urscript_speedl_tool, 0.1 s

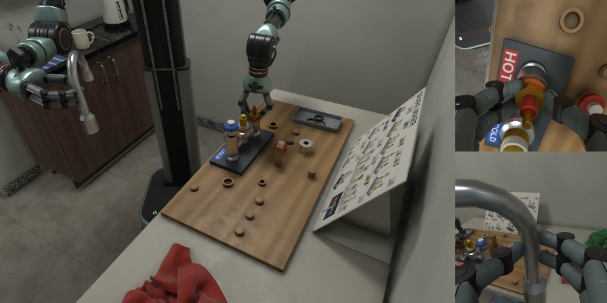R -352 350 640, 97 17 -18, -19 0 -98, 13, tips 0 -15 144, 12 15 145, -12 14 145. L 74 601 926, -5 100 1, 95 5 -32, 20, tips 0 19 144, 12 -16 145, -12 -19 146. Base. Camera 717, -2 64 77, 100 3 0

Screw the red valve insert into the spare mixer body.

speedl(in_tool([0.000, 0.001, 0.004, 0.00, 0.00, 0.00]), a=5) # right
rq_move(255) # right
set_thumb([0.000, 0.000, 0.000]) # right
set_index([0.000, 0.000, 0.000]) # right
set_middle([0.000, 0.000, 0.000]) # right
speedl(in_tool([-0.001, 0.004, 0.005, 0.03, 0.11, 2.13]), a=5) # left
rq_move(245) # left
set_thumb([0.000, 0.000, 0.000]) # left
set_index([0.000, 0.000, 0.000]) # left
set_middle([0.000, 0.000, 0.000]) # left
set_base([0.000, 0.000, 0.00])
